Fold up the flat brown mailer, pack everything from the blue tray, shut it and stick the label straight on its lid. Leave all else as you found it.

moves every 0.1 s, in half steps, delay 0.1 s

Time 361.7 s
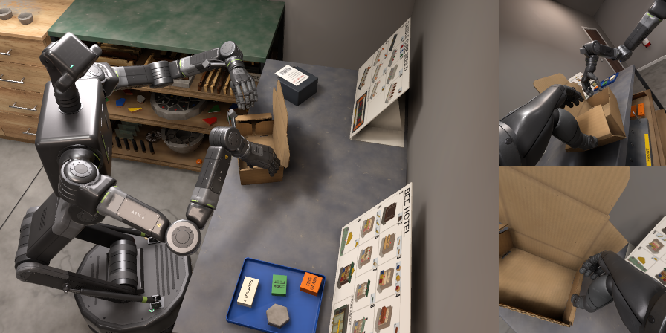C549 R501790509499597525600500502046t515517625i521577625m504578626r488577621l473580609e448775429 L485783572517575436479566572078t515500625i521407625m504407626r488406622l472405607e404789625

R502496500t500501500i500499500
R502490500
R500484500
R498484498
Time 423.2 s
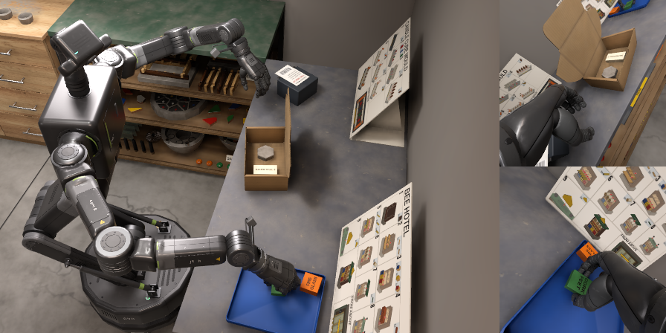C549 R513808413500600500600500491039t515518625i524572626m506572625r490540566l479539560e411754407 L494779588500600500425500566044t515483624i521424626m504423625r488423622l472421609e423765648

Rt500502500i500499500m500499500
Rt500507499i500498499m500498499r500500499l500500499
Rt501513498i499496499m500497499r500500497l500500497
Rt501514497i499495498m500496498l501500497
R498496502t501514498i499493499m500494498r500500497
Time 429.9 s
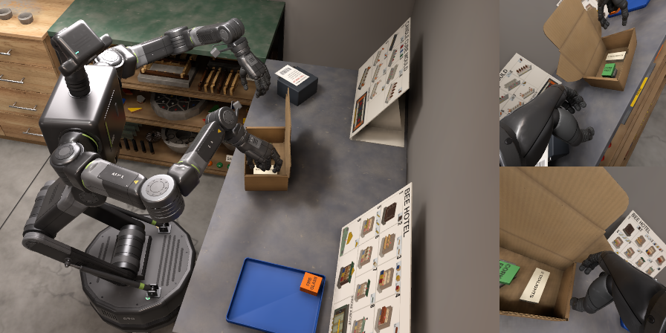C549 R503783497509600498596491475058t515510625i524583625m507583625r490540566l479539559e437740434 L494779588500600500425501566044t515483624i521424626m504423625r488423622l472421609e423766648

R511500386499514504500
R523506388501510504500
R534510392502506502500
R544514394500504502500e476510473
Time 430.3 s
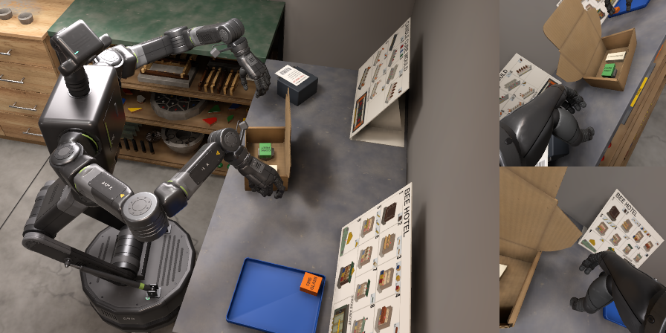C549 R505784474506600498594494466058t515510625i524583625m507583625r490540566l479539559e428741422 L494779588500600500425501566044t515483624i521424626m504423625r488423622l472421609e423765648

R549514399500500502500e485508483
R549514399500500502500e490512488
R549516399502500502500e493512493
R549516401
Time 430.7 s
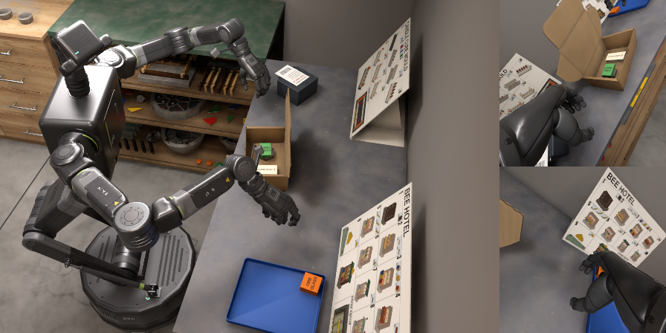C549 R516787452504600498594496465058t515510625i524583625m507583625r490540566l479539559e424744417 L494779588500600500425500566044t515483624i521424626m504423625r488423622l472421609e423766648

R549516401500500502500
R549516399500500502500
R548514403502500502500
R548514407
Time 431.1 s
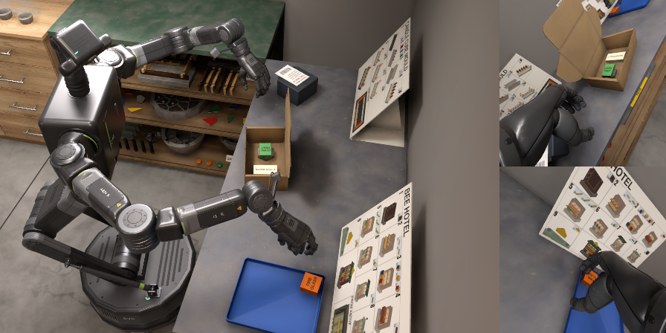C549 R526791430501600499594499465058t515510625i524583625m507583625r490540566l479539559e426747418 L494779588500600500425500566044t515483624i521424626m504423625r488423622l472421609e423765648

R538512424
R522504457
hold
R497496504
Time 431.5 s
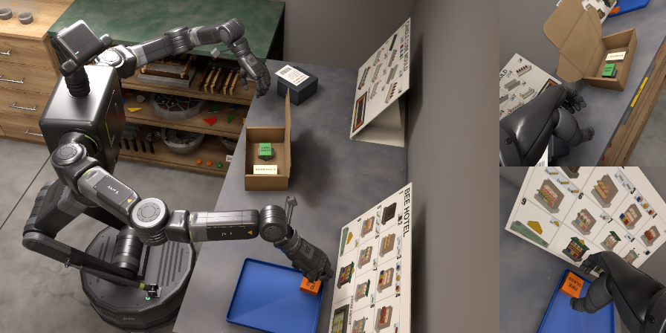C549 R534794414500600500594500465058t515510625i524583625m507583625r490540566l479539559e432749425 L495779588500600500425500566044t515483624i521424626m504423625r488423622l472421609e423765648

hold
hold
R500516498500502500500t500497500i500503500m500503500
R503534496500504500500
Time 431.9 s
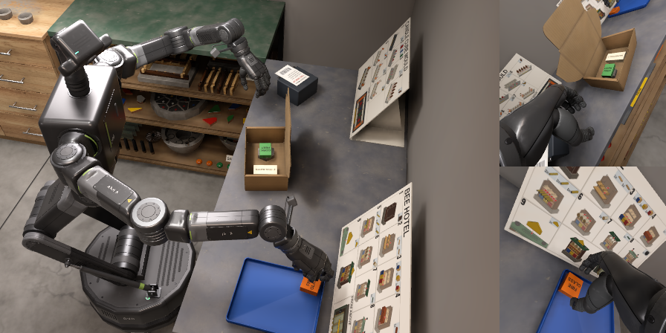C549 R534794415501600500594499465058t515510625i524583625m507583625r490540566l479539559e432749425 L494779588500600500425500566044t515483624i521424626m504423625r488423622l472421609e423765648

R503542496500504500500
R500540498
R498530500
R496520501
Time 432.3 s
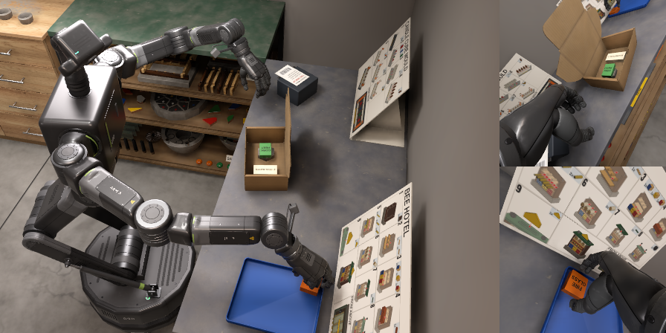C549 R535803414500600500593500463063t515508625i524586625m507586625r490540566l479539559e433754426 L495779588500600500425500566044t515483624i521424626m504423625r488423622l472421609e423765648

R494508501e498498498
R489506502
R485506503
R485508503
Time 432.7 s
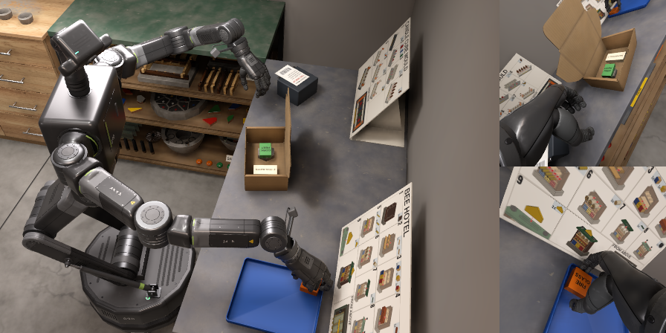C549 R534805414501600500593499463064t515508625i524587625m507586625r490540566l479539559e432754425 L494779588500600500425500566044t515483624i521424626m504423625r488423622l472421609e423765648

R487510502
R488510500i500496500
Ri500494500
Ri499492501
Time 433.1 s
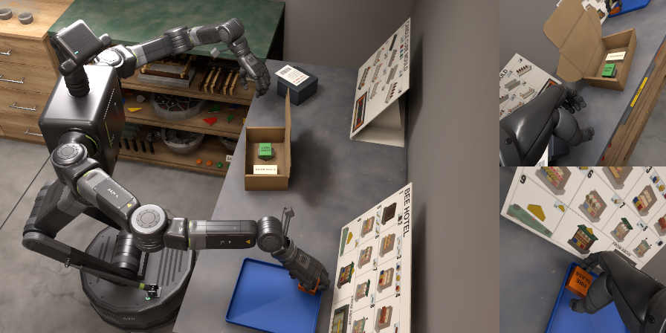C549 R532806414502600500593498463066t515508625i524591625m507586625r490540566l479539559e430754423 L494779588500600500425500566044t515483624i521424626m504423625r488423622l472421609e423765648

Ri499491501
Rt500504500i499496501m500495500
Ri499498500
Rm500495500
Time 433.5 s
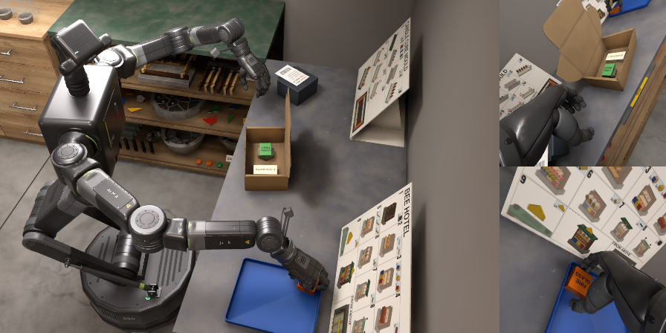C549 R532806414502600500593498463062t515510625i524591625m507583625r490540566l479539559e429754422 L494779588500600500425500566044t515483624i521424626m504423625r488423622l472421609e423765648

Rt500503500m500495500
Rt500503500m500495500
Rt500503500m500495500
Rt500503500m500495500
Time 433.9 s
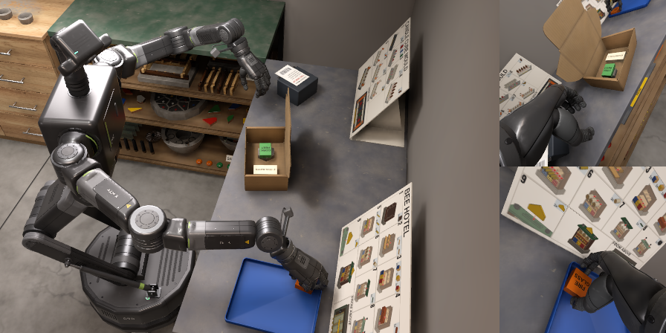C549 R532806414502600500593498463057t515513625i524592625m507578625r490540566l479539559e429754422 L494779588500600500425500566044t515483624i521424626m504423625r488423622l472421609e423765648

Rt500503500m500495500
Rt500499500m499500500
Rt500504500i499494501m500499500
Rt501508499i499492501m500497499r500500498l500501498
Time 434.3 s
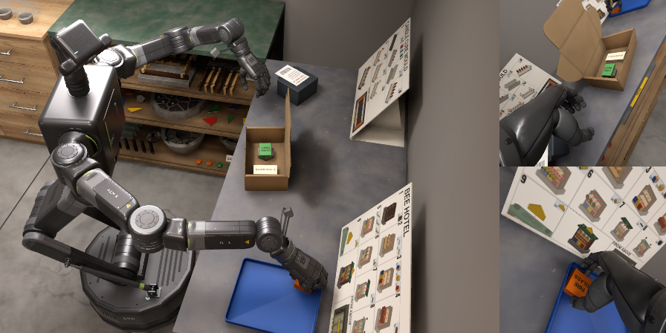C549 R532806414502600500593498463056t515513625i524592625m506576625r490540566l479539559e429754422 L494779588500600500425500566044t515483624i521424626m504423625r488423622l472421609e423765648

Rt501512499i499491501m500495499r500500497l501500497
R494502499t500510499l501501497
R494492499i499490500m500492498r500500497l501501498
R494472499r500500497l501500498
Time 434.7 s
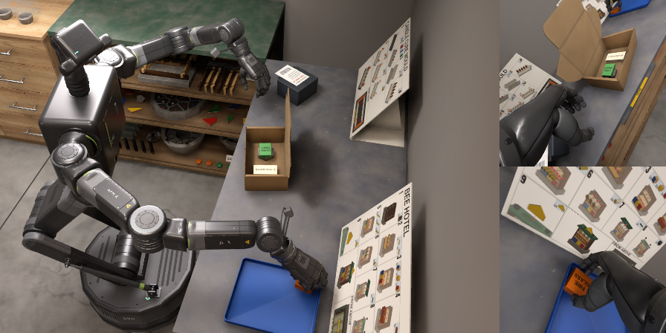C549 R532805414502600500593498463049t516517625i524586625m506577626r490540563l479540556e429754422 L495779588500600500425500566044t515483624i521424626m504423625r488423622l472421609e423765648

R496446501t500510498i500495500m500489497l500500498
R497442504i500496500m500489498r500500497l500500498
R497464504
Rr500501497l500501498
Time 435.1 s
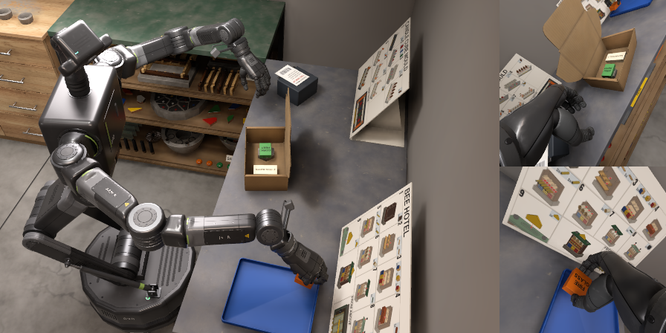C549 R532797414501600500593499463046t516517624i523580625m507576626r490540560l479540554e429750422 L494779588500600500425500566044t515483624i521424626m504423625r488423622l472421609e423765648

hold
hold
Rt499511499r500501499l500501498
R495496507
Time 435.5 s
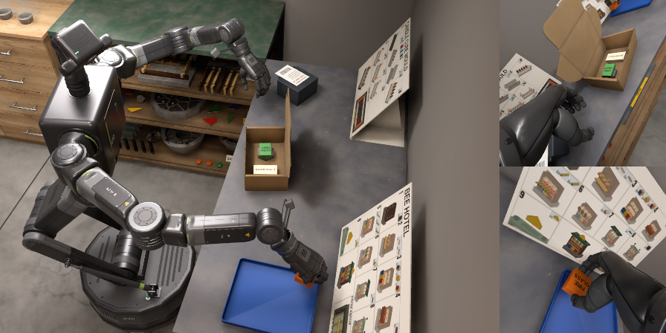C549 R532797414500600500593500463046t516516624i523579625m507576626r490541558l479541552e430750422 L495779588500600500425500566044t515483624i521424626m504423625r488423622l472421609e423765648

R479488539
R462480574498500498500r499501499
R452474595e474478473
R452476597498500498500
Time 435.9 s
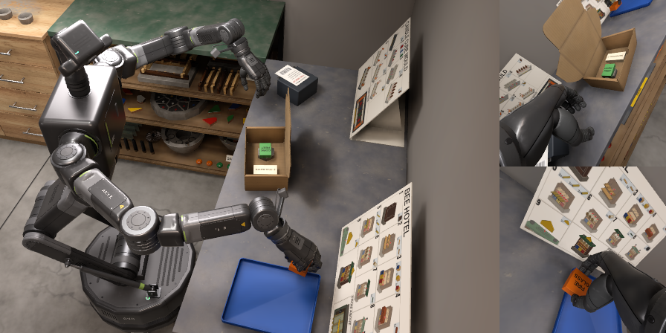C549 R527795424502600499593498463046t515516624i523579625m507576626r490542557l478542551e426749419 L495779587500600500425500566044t515483624i521424626m504423625r488423622l472421609e423765648

R453476599500500498500
R454478597500500498500
R454476595
R454476597500500498500e508482510
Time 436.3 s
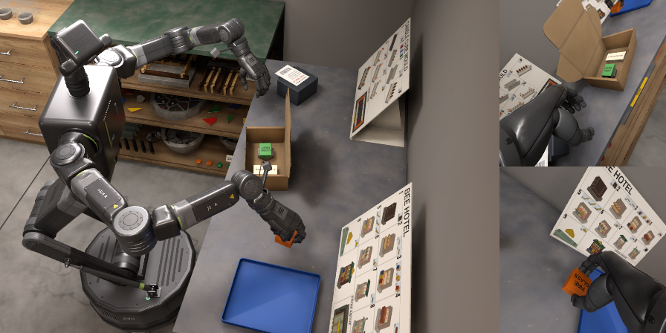C549 R517790447504600498593496463046t515516624i523579625m507576626r490542556l478542551e423745416 L495779588500600500425500566044t515483624i521424626m504423625r488423622l472421609e423765648

R454476597498500498500
R454476597498500498500
R456478598
R458478598500496498500
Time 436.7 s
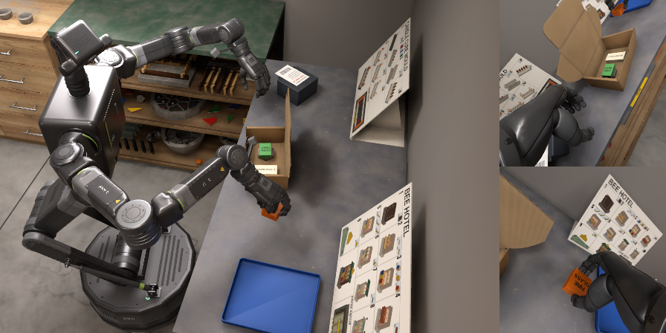C549 R508786465506600497592493463046t515516624i523579625m507576626r490542556l478542551e425743418 L494779588500600500425500566044t515483624i521424626m504423625r488423622l472421609e423765648

R469484600498490498500e532486538
R481490602498484498500e536486547
R493496604500478498500e537492552
R499500606501474496500e535500551
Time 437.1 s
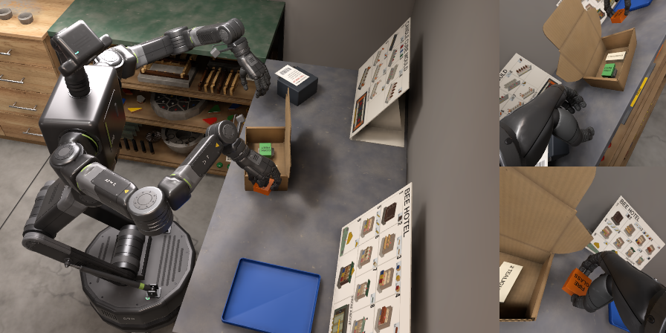C549 R503783487508600497595491471046t515516624i523579625m507576626r490542556l478542551e432740426 L494779588500600500425500566044t515483624i521424626m504423625r488423622l472421609e423766648

R503504604501472496500e536502557
R504504602501472496500e534502559
R504518598500472500500e532510559
R505538586499476504500e530520558
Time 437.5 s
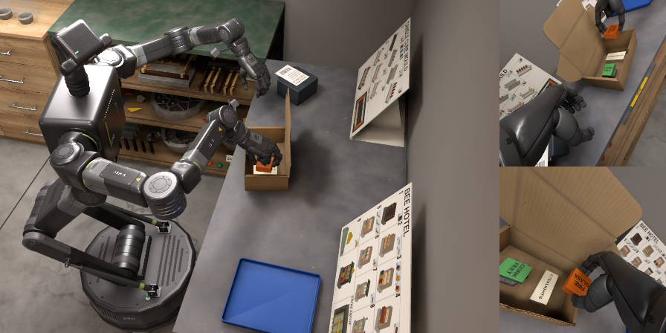C549 R504784509511599499599489490046t515516624i523579625m507576626r490542556l478542551e439740438 L495779588500600500425500566044t515483624i521424626m504423625r488423622l472421609e423765648

R509566552500486512500e524532547
R508584522501494518500e515542529
R504570501501498514500e508534514
R501538496
